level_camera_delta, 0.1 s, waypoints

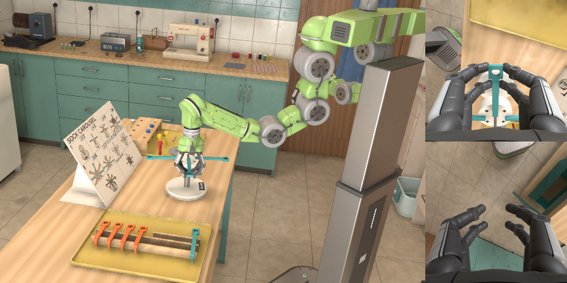R 505 756 2087, 0 100 0, -89 0 -45, 34, tips 18 -25 146, 18 25 146, -18 25 146, -18 -24 147. L -33 788 1394, 0 100 -3, -100 0 -7, 19, tips 18 16 144, 18 -18 145, -18 -12 145, -18 11 145. Base. Camera 1809, 3 43 90, 100 -7 0

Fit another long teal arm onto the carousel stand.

R500500501500500500501i500500500m500500500r500500500 L501509499500500500486t500468480i500545468m500530484r500470482 B500500500
